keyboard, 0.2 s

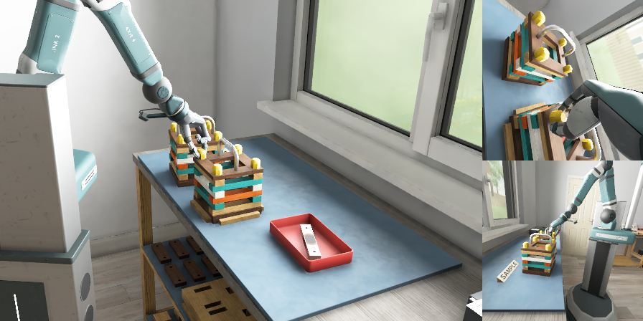R -100 538 1357, 29 94 -17, 52 -1 85, 12, tips 15 27 124, 16 65 125, 6 43 73. Base. Camera 714, 1 38 92, 100 -3 0

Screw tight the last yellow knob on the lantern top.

> d1 s1 i10 e19 j10 x12 thumb 2 16 -7 index 2 -15 -7 middle 0 0 -2
